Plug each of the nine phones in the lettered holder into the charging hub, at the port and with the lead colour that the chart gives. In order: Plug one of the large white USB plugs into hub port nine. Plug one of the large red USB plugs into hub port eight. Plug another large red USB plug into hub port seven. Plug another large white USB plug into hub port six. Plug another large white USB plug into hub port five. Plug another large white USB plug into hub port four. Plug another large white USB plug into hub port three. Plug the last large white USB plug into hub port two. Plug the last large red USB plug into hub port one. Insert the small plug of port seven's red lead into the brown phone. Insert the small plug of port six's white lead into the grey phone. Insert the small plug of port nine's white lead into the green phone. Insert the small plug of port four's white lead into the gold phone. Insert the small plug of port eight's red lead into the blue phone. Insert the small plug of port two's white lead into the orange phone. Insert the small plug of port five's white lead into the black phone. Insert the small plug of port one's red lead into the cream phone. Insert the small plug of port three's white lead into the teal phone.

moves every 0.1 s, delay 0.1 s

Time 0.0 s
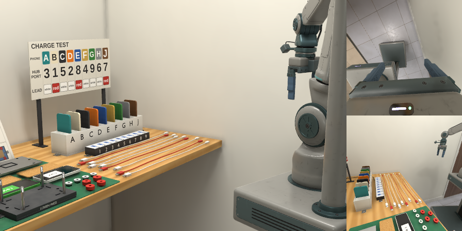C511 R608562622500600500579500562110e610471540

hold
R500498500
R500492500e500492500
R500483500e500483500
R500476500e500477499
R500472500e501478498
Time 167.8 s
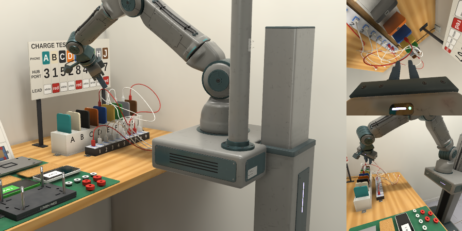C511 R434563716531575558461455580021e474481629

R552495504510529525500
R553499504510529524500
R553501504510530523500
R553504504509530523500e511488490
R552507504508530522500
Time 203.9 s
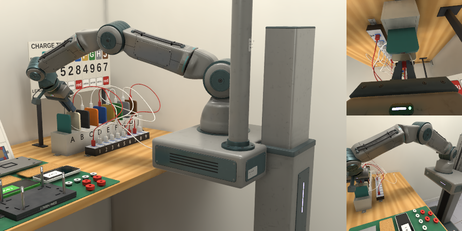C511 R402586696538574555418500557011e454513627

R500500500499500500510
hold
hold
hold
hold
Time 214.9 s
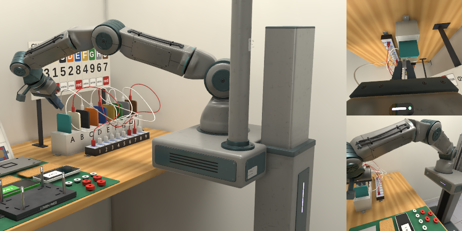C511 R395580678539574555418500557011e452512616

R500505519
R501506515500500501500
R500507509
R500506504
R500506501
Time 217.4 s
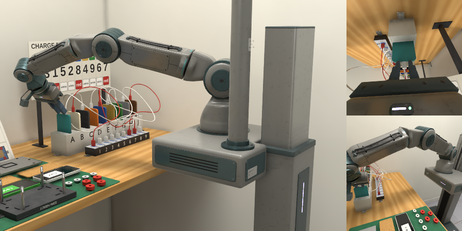C511 R395586686539574555418500558021e451519621

R497487490
R498481484
R502476477
R507472471
R516471469
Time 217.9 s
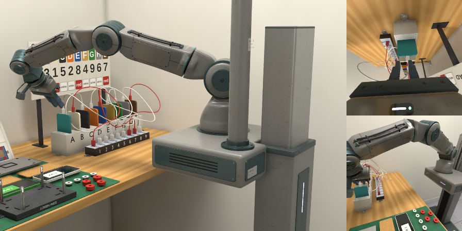C511 R394579679539574555418500558021e452513617

R523472468500500500540
R528475468500500500540
R528478470500500500540
R525482475500500500540
R520486481500500500540
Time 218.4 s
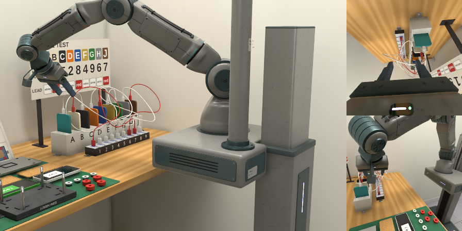C511 R407564662538574555418499557064e461489606

R514491487499501499531
R508494492
R503498496
R501499499500500500500
R501500500
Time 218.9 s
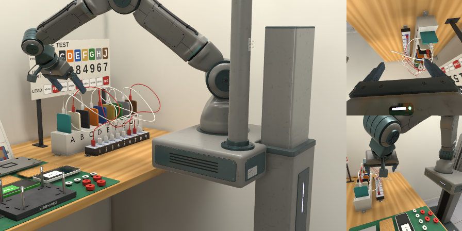C511 R412561657539574555418500558110e467481602

hold
R500500500
hold
hold
hold
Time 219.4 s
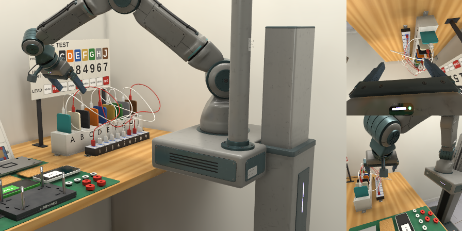C511 R412561657538574555418500557110e467481602

hold
hold
hold
hold
hold
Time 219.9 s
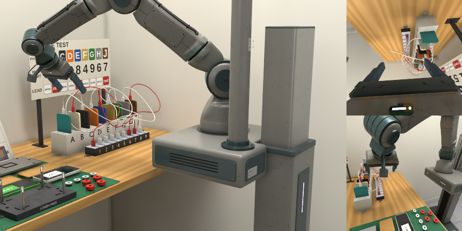C511 R412561657538574555418500558110e467481602

done
